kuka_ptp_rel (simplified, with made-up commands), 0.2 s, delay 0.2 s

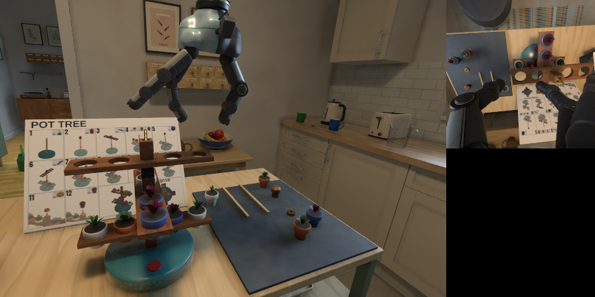R joints -4 21 11 103 -1 55 -55, 661 150 335, 2 6 -100, 35 93 6, 63, tips 0 -44 176, 30 124 157, 0 42 178, -30 124 158. Torso joints 616. Camera 285 389 399, 75 -59 -29, -60 -80 5

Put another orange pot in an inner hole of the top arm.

PTP_REL {A1 2.26, A2 -1.09, A3 -1.61, A4 4.09, A5 0.48, A6 -2.85, A7 0.19}
GRIP(64.0)
